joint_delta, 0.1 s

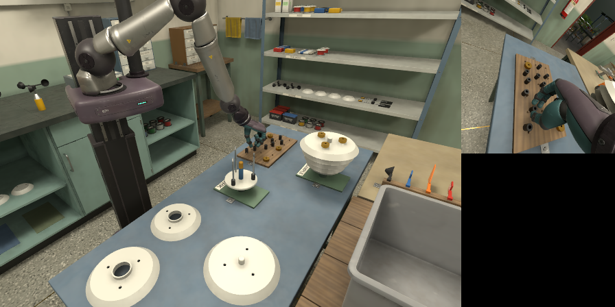R joints -48 65 14 97 -12 -16 -15, 285 484 41, -1 0 -100, 21 98 0, 13, tips 15 33 124, 24 60 126, 6 61 125, -10 40 66, -21 39 60. Torso joints 833. Base. Camera 1017 -152 577, -70 49 -51, 59 81 -3

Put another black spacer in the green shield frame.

R499515498493502491501494t500503501i500496500m500496501r500500500l500500500 B500500500
